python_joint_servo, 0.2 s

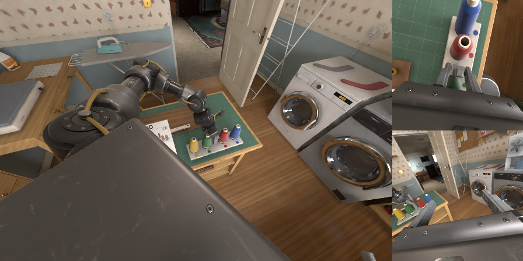R joints -36 26 40 136 -41 7 -133, 371 -360 1104, 88 47 -7, 47 -88 0, 110. L joints 72 50 -104 113 -43 -33 -70, 499 257 912, 38 -20 -90, -47 -88 0, 33. Torso joints 862. Base. Head 43 54. Camera 104 50 1548, 43 40 -81, 68 -73 0
right.servo_j([-0.624, 0.458, 0.696, 2.370, -0.714, 0.114, -2.315])
right.gripper.move(0.110)
left.servo_j([1.250, 0.867, -1.807, 1.968, -0.751, -0.574, -1.213])
left.gripper.move(0.033)
torso.move(0.862)
base.move(0.000, 0.000, 0.000)
head.move(0.748, 0.945)

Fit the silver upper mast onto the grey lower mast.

right.servo_j([-0.625, 0.458, 0.697, 2.370, -0.714, 0.116, -2.315])
left.servo_j([1.308, 0.881, -1.789, 2.022, -0.833, -0.558, -1.140])
head.move(0.746, 0.945)
